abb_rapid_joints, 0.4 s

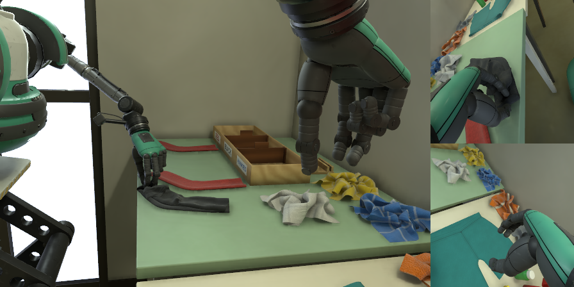R joints -4 103 23 101 112 -61 -12, 503 -380 278, -1 1 -100, 89 45 0, 49, tips 15 15 125, 23 79 126, 6 79 126, -10 40 66, -22 39 59. L joints 51 95 -74 133 99 -28 -41, 331 218 21, 3 -7 -100, -44 89 -8, 13, tips 16 -35 123, 23 -63 125, 6 -63 124, -10 -40 65, -21 -39 59. Torso joints 219. Base. Camera 312 -685 377, 22 94 -26, 98 -21 4
T_ROB_R: MoveAbsJ [-3.6,103.2,22.8,101.0,112.4,-61.0,-12.0], vmax, fine, tool0;
T_ROB_R: g_MoveTo 49.3;
T_ROB_R: Set_thumb [15.1,14.8,124.7];
T_ROB_R: Set_index [23.3,78.9,125.5];
T_ROB_R: Set_middle [6.2,79.3,125.5];
T_ROB_R: Set_ring [-10.1,40.4,65.8];
T_ROB_R: Set_little [-21.7,38.9,59.4];
T_ROB_L: MoveAbsJ [51.1,94.9,-74.5,133.4,98.5,-28.0,-41.1], vmax, fine, tool0;
T_ROB_L: g_MoveTo 13.4;
T_ROB_L: Set_thumb [15.6,-34.7,122.7];
T_ROB_L: Set_index [23.0,-62.9,124.8];
T_ROB_L: Set_middle [6.2,-63.4,124.4];
T_ROB_L: Set_ring [-10.1,-40.0,65.1];
T_ROB_L: Set_little [-21.2,-38.9,58.9];
Set_torso [219.1];
Set_base [0.0,0.0,0.0];

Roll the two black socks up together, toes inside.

T_ROB_R: MoveAbsJ [-3.7,103.3,22.8,100.9,112.5,-60.9,-12.1], vmax, fine, tool0;
T_ROB_R: Set_thumb [15.3,14.5,124.7];
T_ROB_R: Set_middle [6.2,78.9,125.5];
T_ROB_R: Set_ring [-10.2,40.5,65.5];
T_ROB_R: Set_little [-21.3,38.3,58.7];
T_ROB_L: MoveAbsJ [50.6,94.2,-74.8,132.8,97.8,-27.4,-41.1], vmax, fine, tool0;
T_ROB_L: g_MoveTo 23.2;
T_ROB_L: Set_thumb [14.8,-28.1,124.1];
T_ROB_L: Set_index [23.5,-67.1,125.9];
T_ROB_L: Set_middle [6.2,-65.4,125.0];
T_ROB_L: Set_ring [-9.9,-40.0,65.7];
T_ROB_L: Set_little [-21.4,-39.0,58.9];
Set_base [0.1,0.0,0.0];
